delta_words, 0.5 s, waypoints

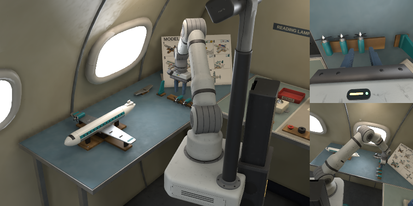R 137 1013 1934, 0 100 0, -77 0 64, 39. Base. Camera 1080, 0 49 87, 100 0 0

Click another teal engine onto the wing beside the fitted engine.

R left 1 down 35 near 1 tipaway 0 close 29 B500500500
